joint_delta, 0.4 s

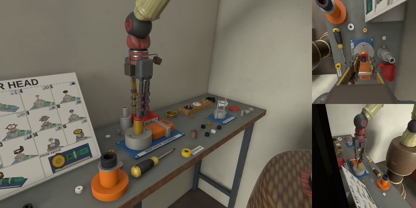R joints 11 15 32 88 0 46 -86, 596 -111 144, 0 0 -100, 96 -27 0, 29. Torso joints 262. Camera 212 401 411, 49 -80 -36, -85 -53 3

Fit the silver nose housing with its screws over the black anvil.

R501490483492500535500515
